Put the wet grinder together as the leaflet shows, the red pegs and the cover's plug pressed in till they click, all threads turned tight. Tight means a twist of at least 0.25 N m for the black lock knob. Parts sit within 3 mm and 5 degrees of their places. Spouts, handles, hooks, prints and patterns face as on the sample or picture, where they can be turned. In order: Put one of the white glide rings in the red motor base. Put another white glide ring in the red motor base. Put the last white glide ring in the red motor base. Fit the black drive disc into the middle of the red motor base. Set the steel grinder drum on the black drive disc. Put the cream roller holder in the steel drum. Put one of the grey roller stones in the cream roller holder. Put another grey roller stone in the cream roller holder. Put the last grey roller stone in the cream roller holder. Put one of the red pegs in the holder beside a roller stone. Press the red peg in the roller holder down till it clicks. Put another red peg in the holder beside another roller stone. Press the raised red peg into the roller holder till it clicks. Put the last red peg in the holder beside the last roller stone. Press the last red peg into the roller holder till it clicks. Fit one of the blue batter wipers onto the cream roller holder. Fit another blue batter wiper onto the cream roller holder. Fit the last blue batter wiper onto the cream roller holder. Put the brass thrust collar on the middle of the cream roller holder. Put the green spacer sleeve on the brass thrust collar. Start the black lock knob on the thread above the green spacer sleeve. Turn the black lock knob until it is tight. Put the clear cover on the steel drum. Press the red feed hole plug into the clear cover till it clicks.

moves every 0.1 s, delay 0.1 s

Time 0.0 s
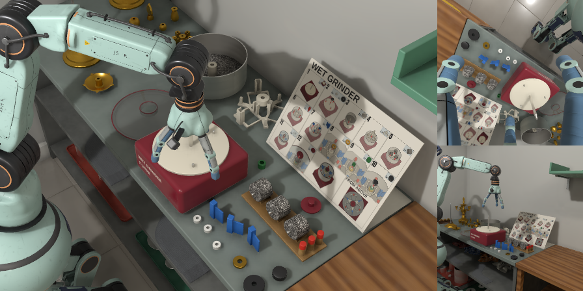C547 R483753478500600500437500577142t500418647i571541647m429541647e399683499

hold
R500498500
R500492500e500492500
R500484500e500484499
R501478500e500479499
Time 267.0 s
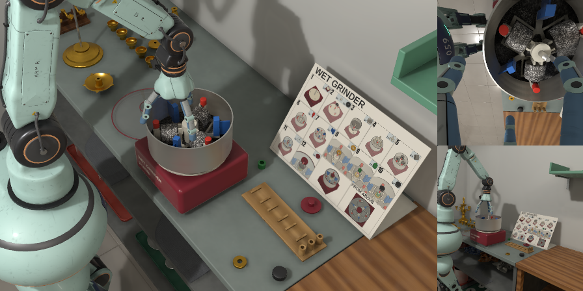C547 R471772526497600495600504508142t500419647i570540647m430540647e414652497

R505499492500502500500t500506501i496498500m505497500
R511498483500505500500t500515500i490494500m510494500
R518500473500509499500t500512500m510495500
R524503465500511499500t500508499i491495499m509495499
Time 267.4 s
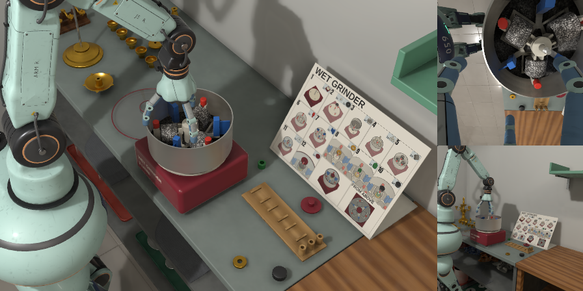C547 R473771522497600495600504505134t500425647i565538647m435537647e414652497

R526508461500513499500t500505499i491495499m509495499
R528513459500514499500t500505500i491495500m510494500
R527519461500514499500t500506500i490494500m511494500
R526525462500514499500t500507500i489494500m511494500
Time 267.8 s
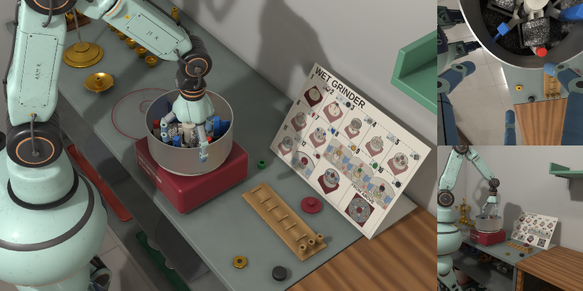C547 R484775506497600497599503486109t500436646i554531647m447531646e422654495

R525530464499514498500t500508500i490494500m510494500
R523532466499514498500t500508500i490494498m510494497
R522533467500513498500t500508500i490494494m510494493
R523533466500513499500t500508500i490494491m511494489
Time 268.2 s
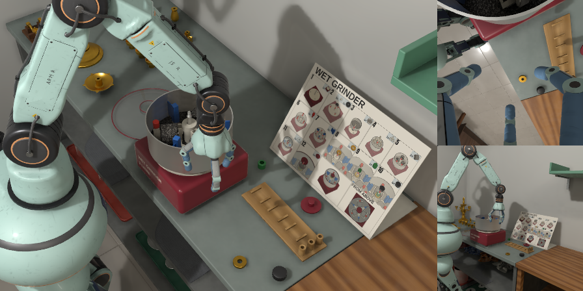C547 R494787490497600498594502465083t500445647i541524646m460523646e437659492

R523533466500513499500t500508500i489494488m511494489
R523534466500514498500t500512493i491495491m504498494
R522535468500514498500t500512490i497498495m503498497
R520537471500513499500t500512488i498499499m502499499
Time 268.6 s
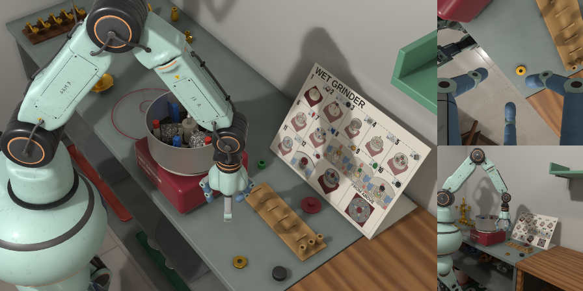C547 R504802475498600499585501447055t500457645i527516634m473516634e453669485

R515542478500513499500t500510494i498499499m501499499
R510547486500514499500t500505500i491495496m507496496
R505547493500513498500t500498502i499500500m501499500
R502542498500511498500t500500498
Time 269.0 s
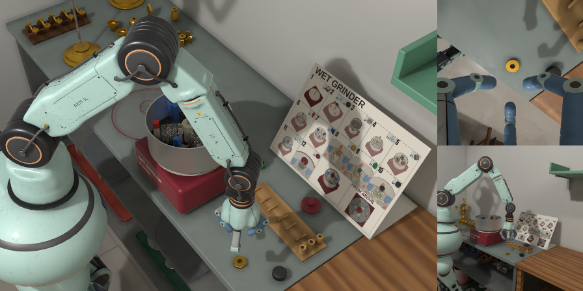C547 R511820465498600500572501431041t500470635i523513631m476514632e467683477

R500531500500507499500t500502496i504502502
R500519501t500503497i496497498m505497497
R500509501i501500501m499501500
hold
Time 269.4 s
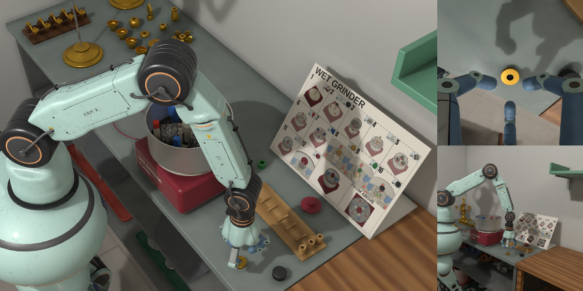C547 R511834464500600500564500423039t500471633i523514632m477513632e474693476

hold
hold
R500508499
R500516499
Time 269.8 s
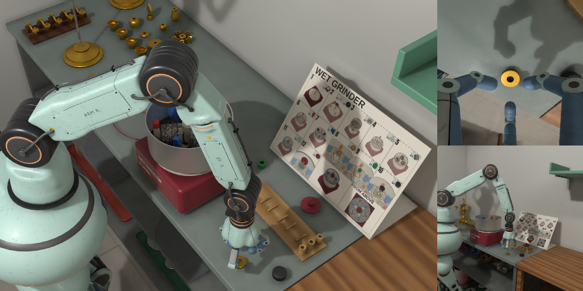C547 R511835464500600500564500423041t500471632i525514633m475515632e474693476

R500518500
R500517500
R500515500
R500512500
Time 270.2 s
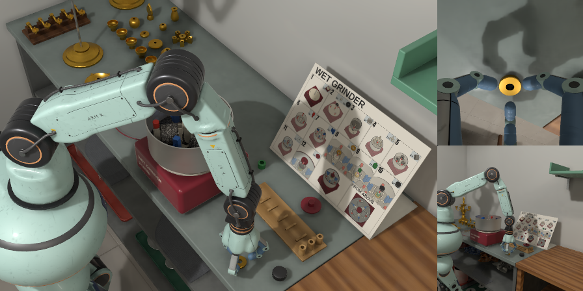C547 R511842464500600500564500423041t500471632i525514633m475515632e477699475

R500507500
hold
hold
Rt500505500i496498500m504498500
hold
